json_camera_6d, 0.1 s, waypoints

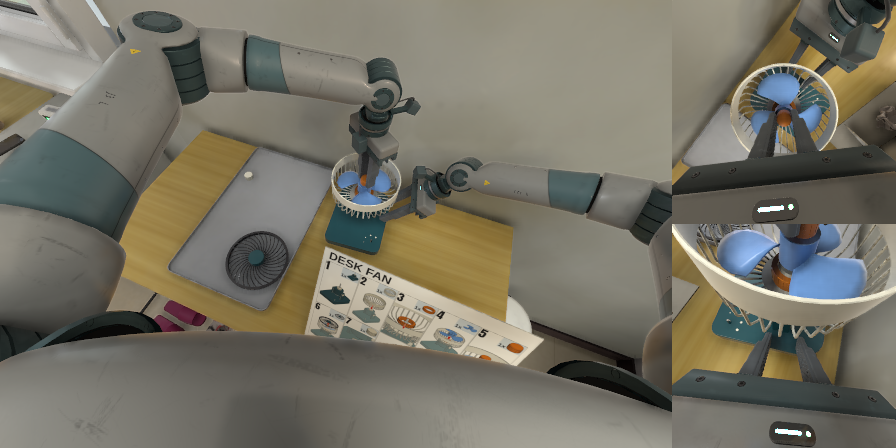R 155 -42 818, -58 29 76, 20 -85 48, 46. L 82 -122 700, 1 49 87, 48 76 -44, 27. Base. Head 6 60. Camera 1515, 0 -49 -87
{"right": {"position": [0.155, -0.042, 0.818], "rotation": [-0.787, -0.432, -0.439, 0.198, -0.852, 0.484], "gripper": 0.046}, "left": {"position": [0.082, -0.122, 0.700], "rotation": [0.878, -0.421, 0.229, 0.479, 0.762, -0.436], "gripper": 0.027}, "base": [0.000, 0.000, 0.000], "head": [0.101, 1.052]}

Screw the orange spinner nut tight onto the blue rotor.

{"right": {"position": [0.153, -0.035, 0.828], "rotation": [-0.792, -0.432, -0.432, 0.198, -0.850, 0.488], "gripper": 0.046}, "left": {"position": [0.079, -0.123, 0.701], "rotation": [0.988, 0.134, -0.076, -0.154, 0.858, -0.489], "gripper": 0.000}, "base": [0.000, 0.000, 0.000], "head": [0.094, 1.046]}
